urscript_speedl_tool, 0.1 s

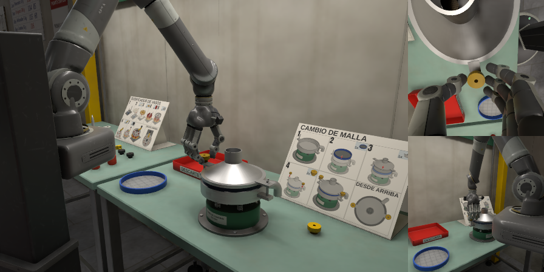R -4 346 1075, 0 100 0, -86 0 -50, 38, tips 0 -32 176, 30 30 178, 0 29 178, -30 30 178. Base. Camera 542, 0 25 97, 100 2 0

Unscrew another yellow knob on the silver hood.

speedl(in_tool([0.000, 0.000, 0.000, 0.00, 0.00, 0.00]), a=5)
rq_move(222)
set_thumb([0.000, 0.061, -0.022])
set_index([0.000, -0.021, -0.011])
set_middle([0.000, -0.025, -0.012])
set_ring([0.000, -0.021, -0.011])
set_base([0.000, 0.000, 0.00])
